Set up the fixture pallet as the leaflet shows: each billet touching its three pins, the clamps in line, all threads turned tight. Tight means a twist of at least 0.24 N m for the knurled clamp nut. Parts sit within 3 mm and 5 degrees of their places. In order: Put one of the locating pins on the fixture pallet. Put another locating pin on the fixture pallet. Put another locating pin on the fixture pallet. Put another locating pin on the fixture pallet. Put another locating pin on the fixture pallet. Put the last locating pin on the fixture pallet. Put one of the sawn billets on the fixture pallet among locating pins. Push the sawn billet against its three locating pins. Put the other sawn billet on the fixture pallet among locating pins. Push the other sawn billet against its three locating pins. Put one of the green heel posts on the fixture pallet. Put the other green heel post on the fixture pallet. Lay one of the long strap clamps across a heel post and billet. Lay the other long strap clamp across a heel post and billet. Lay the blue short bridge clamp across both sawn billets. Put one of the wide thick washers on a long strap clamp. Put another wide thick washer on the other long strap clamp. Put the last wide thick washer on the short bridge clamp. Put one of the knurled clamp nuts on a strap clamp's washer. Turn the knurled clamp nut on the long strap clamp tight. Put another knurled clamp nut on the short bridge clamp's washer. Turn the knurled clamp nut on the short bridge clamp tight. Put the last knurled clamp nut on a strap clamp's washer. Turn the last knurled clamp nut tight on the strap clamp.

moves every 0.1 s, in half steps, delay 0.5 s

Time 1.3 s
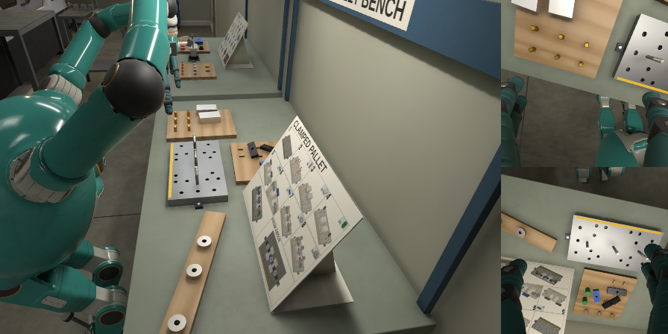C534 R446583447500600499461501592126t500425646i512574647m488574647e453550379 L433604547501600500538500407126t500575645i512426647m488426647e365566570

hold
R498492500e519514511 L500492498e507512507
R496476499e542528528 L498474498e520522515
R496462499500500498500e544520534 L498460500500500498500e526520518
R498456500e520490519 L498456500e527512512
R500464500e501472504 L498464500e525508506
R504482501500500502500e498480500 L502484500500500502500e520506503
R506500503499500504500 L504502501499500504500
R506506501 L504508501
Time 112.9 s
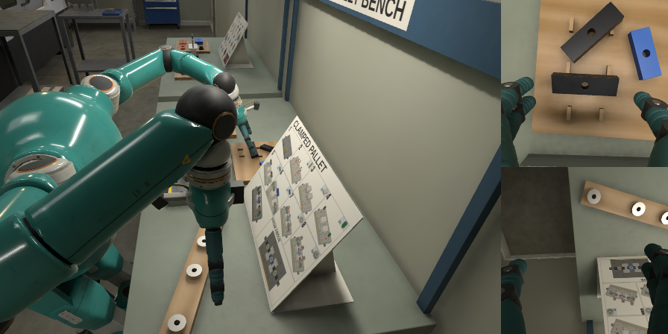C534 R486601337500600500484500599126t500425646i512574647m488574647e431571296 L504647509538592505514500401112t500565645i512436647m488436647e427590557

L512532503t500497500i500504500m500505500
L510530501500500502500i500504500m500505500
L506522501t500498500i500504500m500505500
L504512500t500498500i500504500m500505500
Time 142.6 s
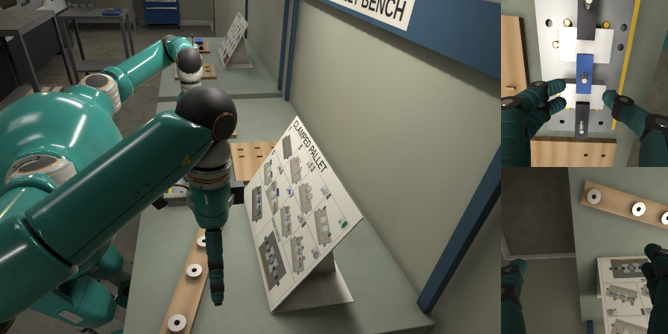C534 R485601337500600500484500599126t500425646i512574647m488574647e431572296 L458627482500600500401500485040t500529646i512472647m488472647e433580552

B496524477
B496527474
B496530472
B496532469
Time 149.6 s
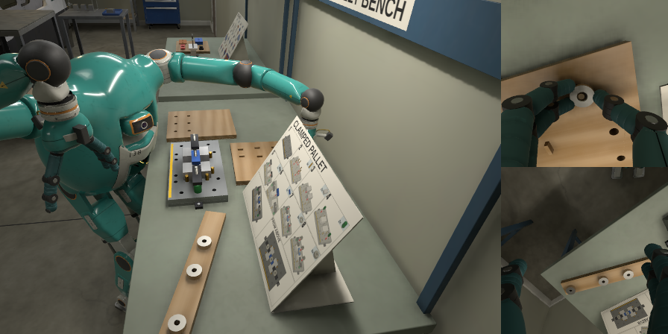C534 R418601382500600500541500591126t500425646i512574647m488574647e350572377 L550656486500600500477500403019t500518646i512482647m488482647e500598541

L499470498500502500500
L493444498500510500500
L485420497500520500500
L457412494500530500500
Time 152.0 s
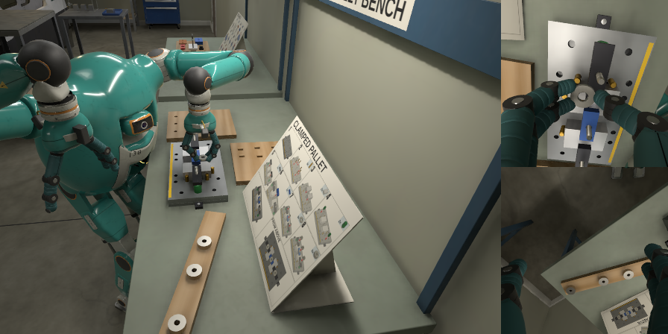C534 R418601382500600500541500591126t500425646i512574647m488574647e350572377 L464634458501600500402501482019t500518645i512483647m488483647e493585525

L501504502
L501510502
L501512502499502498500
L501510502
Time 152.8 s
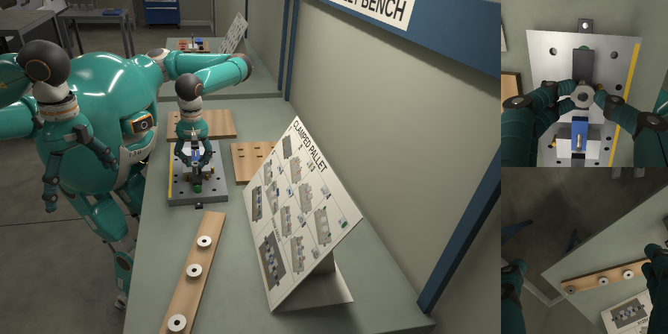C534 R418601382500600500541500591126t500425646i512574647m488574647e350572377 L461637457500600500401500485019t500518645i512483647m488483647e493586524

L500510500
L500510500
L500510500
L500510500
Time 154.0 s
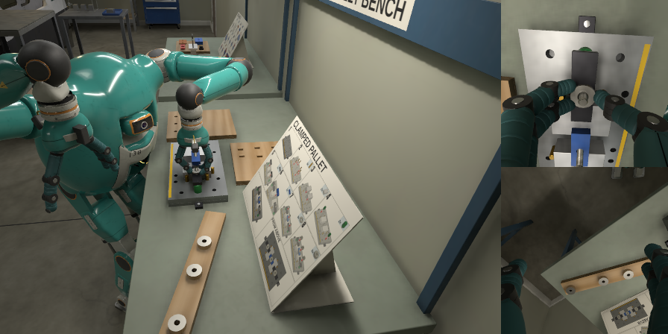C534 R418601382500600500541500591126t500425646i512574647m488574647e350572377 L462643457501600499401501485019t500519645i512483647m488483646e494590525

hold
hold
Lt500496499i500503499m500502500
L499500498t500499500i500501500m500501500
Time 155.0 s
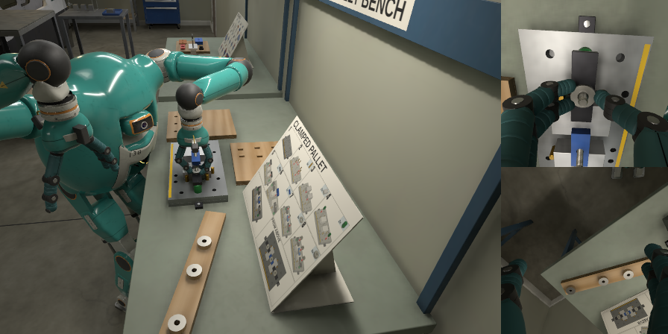C534 R418601382500600500541500591126t500425646i512574647m488574647e350572377 L462643457501600499401501485020t500519645i512482647m488482647e494590524

hold
hold
hold
hold
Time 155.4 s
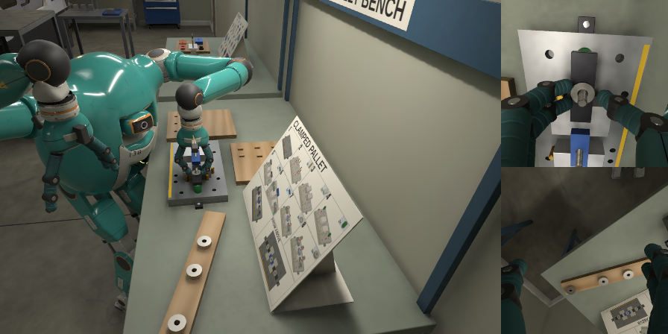C534 R418601382500600500541500591126t500425646i512574647m488574647e350572377 L462643457501600499401501485029t500524646i512478647m488478647e494590524

L500492500
L500474500
L518460509500494500500
L550458526500480500500
L578468542500470500500
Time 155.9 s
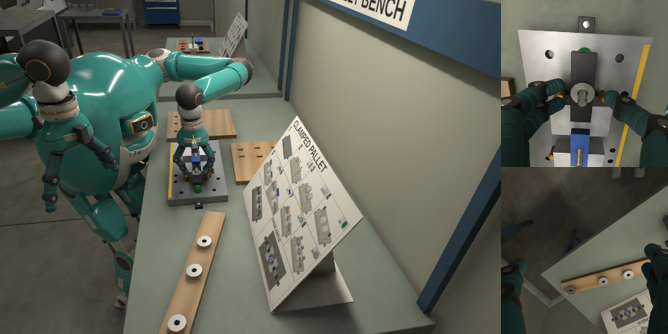C534 R418601382500600500541500591126t500425646i512574647m488574647e350572377 L462643457501600499401501485043t500531646i512470647m488470647e494590524

L594484552501464502500
L602496556501462502500
L605498556500462500500
L605500556502462499500
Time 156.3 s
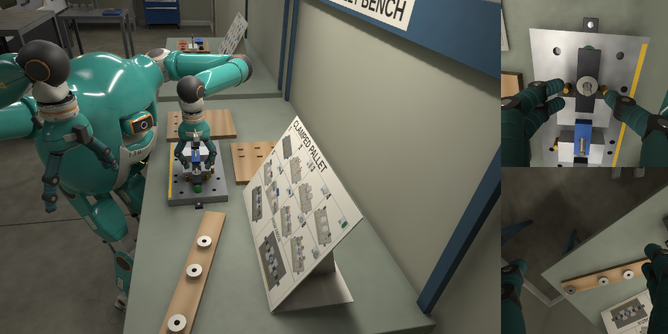C534 R418601382500600500541500591126t500425646i512574647m488574647e350572377 L466636459502600499402501479044t500531646i512470647m488470647e495586528

L604500557502462499500
L604500557500462500500
L604500557500462500500
L604500557500462500500
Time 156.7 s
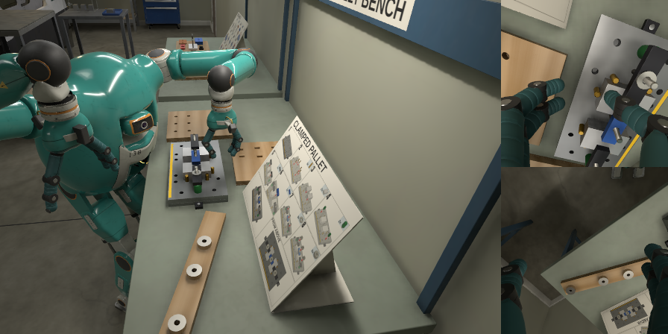C534 R418601382500600500541500591126t500425646i512574647m488574647e350572377 L485634469501600499410500456044t500531646i512470647m488470647e499586540

L602502556500462500500
L604502555502462499500
L604506555502464499500
L600518556502464499500
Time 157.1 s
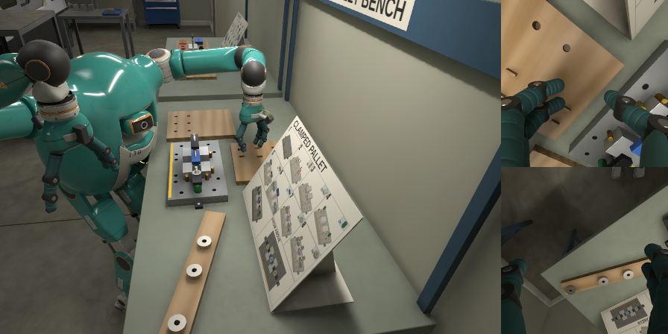C534 R418601382500600500541500591126t500425646i512574647m488574647e350572377 L507634482501600500426500433044t500531646i512470647m488470647e501587554

L593538554500462500500
L573554542499466498500
L542564523500474497500
L516554507500484497500
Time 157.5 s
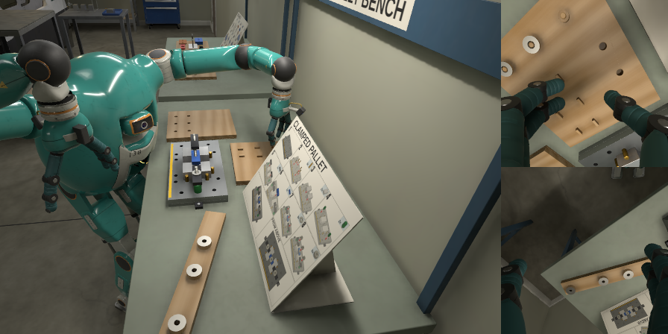C534 R418601382500600500541500591126t500425646i512574647m488574647e350572377 L529634493500600500448500415044t500531646i512470647m488470647e501587561

L506528501502492499500
hold
hold
hold
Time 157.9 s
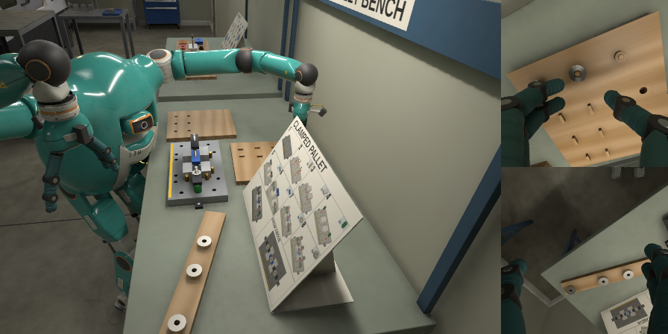C534 R418601382500600500541500591126t500425646i512574647m488574647e350572377 L548645504500600500473500404044t500531646i512470647m488470647e501593561

L498508501t500495500i500506500m500506500
L498516501
L498526501t500495500i500506500m500506500
L500530500t500495500i500506500m500506500
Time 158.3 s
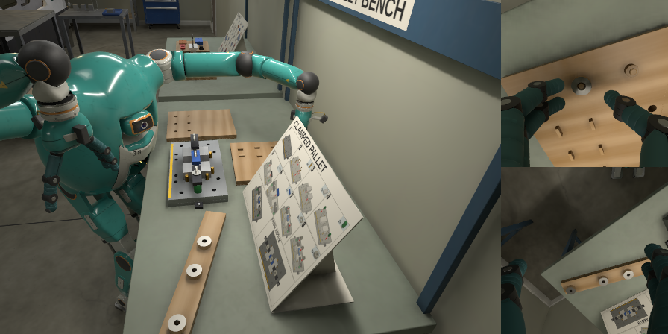C534 R418601382500600500541500591126t500425646i512574647m488574647e350572377 L549648504500600500477500403044t500531646i512470647m488470647e501594561

L500526500t500495500i500506500m500506500
L500518500t500495500i500506500m500506500
L500510500t500495500i500506500m500506500
Lt500495500i500502500m500501500
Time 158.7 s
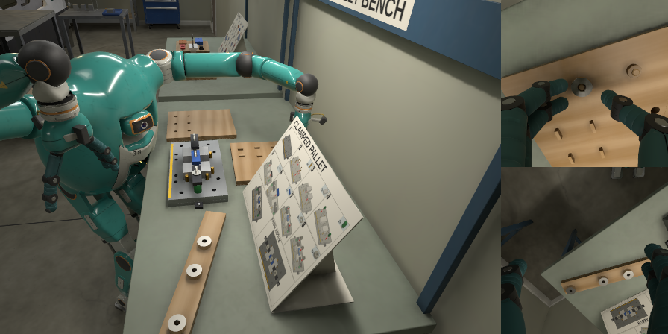C534 R418601382500600500541500591126t500425646i512574647m488574647e350572377 L548651504500600500477500403035t500527646i512475647m488475647e501595561

Lt500495500i500501499
Lt500497499i500504499m500504499
Lt500495497i500508497m500508497
Li500509497
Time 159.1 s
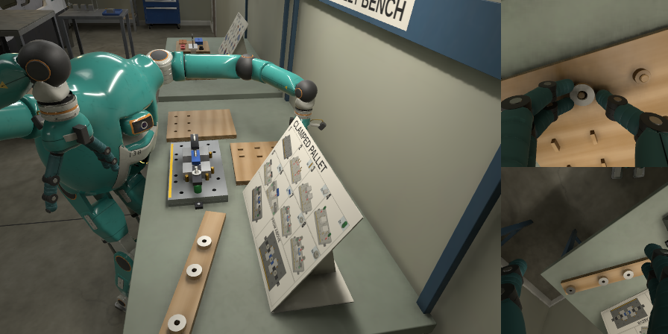C534 R418601382500600500541500591126t500425646i512574647m488574647e350572377 L548656504500600500477500403023t500521646i512481647m488481647e501597562

Lt500495498
Li500507498m500506498
hold
Li500506498
L499498498
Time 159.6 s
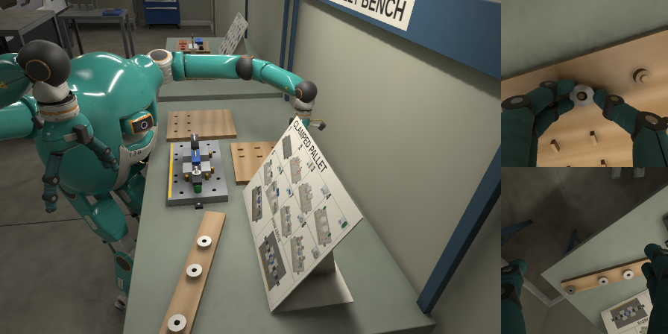C534 R418601382500600500541500591126t500425646i512574647m488574647e350572377 L548656504500600500477500403019t500518645i512481647m488482647e501598562

L499486498
L499470498500502500500
L493442498500510500500
L483420501500520500500e498454510
L456414503498530501500
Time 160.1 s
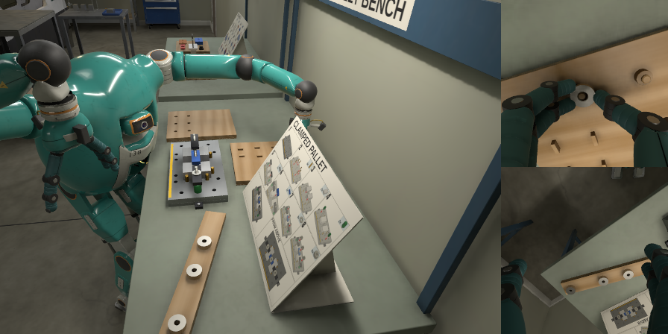C534 R418601382500600500541500591126t500425646i512574647m488574647e350572377 L548656504500600500477500403019t500518645i512482647m488483646e501598562

L426424504498536501500
L403448504500538500500
L387472504500538500500
L380490505501538502500
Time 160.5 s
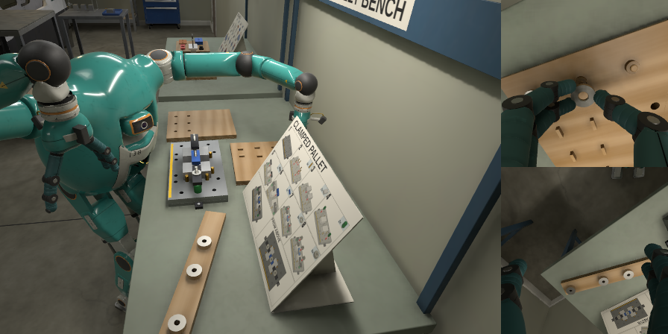C534 R418601382500600500541500591126t500425646i512574647m488574647e350572377 L547647504500600500472500404019t500519645i512483646m488483646e501595562

L380498505500540503500
L379500503500540503500
L379502503500538503500
L379502503500538503500e495490509
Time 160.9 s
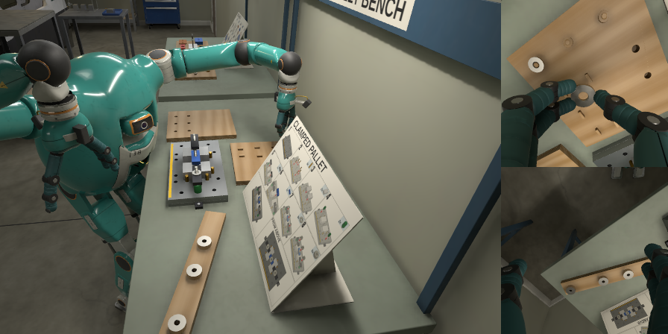C534 R418601382500600500541500591126t500425646i512574647m488574647e350572377 L530633505501600500448500415019t500519645i512483646m488483646e499586570

L377500505500538503500e497488500
L377500505500538503500e500488487
L377502505501538502500
L378502502500538503500
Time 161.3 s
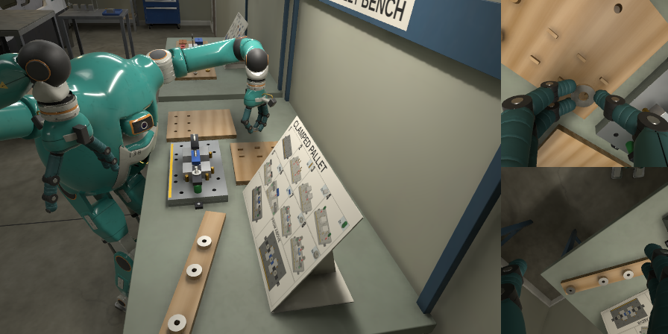C534 R418601382500600500541500591126t500425646i512574647m488574647e350572377 L504632506501600500425501433019t500519645i512483646m488483646e497585579

L382510504500538503500
L407518503500532503500
L434524502501524502500e514542445
L463520499500514503500e513560459
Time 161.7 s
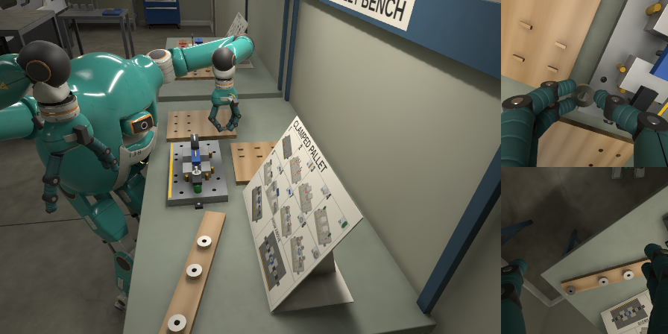C534 R418601382500600500541500591126t500425646i512574647m488574647e350572377 L479633507501600500410501457019t500519645i512483646m488483646e497583580

L486510499e506540482
Le501516494
hold
Lt500493498i500505499m500505499
